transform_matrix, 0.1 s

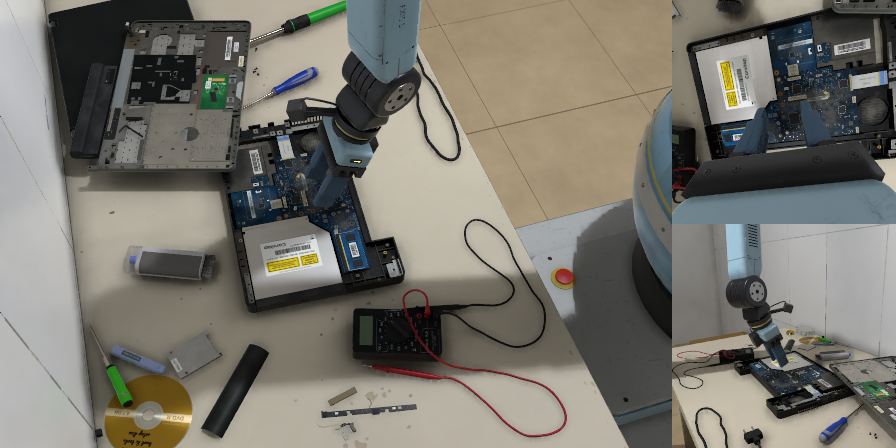R 706 -216 70, 40 1 -91, -5 -100 -4, 45. Camera 883 465 994, -16 -54 -83, -96 29 0
matrix: 0.913 -0.049 0.404 0.706 -0.059 -0.998 0.013 -0.216 0.403 -0.036 -0.915 0.070; gripper: 0.045

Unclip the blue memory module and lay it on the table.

matrix: 0.883 -0.055 0.465 0.691 -0.054 -0.998 -0.016 -0.169 0.465 -0.011 -0.885 0.070; gripper: 0.078
